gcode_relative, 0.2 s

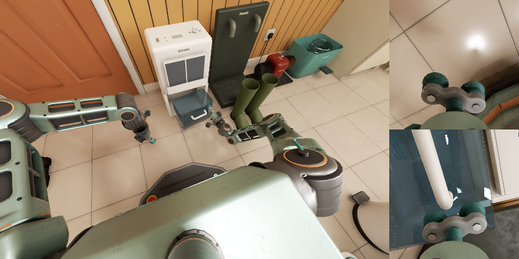R 605 -304 186, 99 17 1, -1 -1 100, 0. L 461 106 280, 0 0 -100, -71 -70 0, 40. Camera 112 -23 908, 45 -17 -88, -34 -94 0

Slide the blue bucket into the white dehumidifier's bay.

T1 G91 G1 X20.8 Y4.0 Z-0.7 A-0.1 B-0.4 C-1.3 S0.0
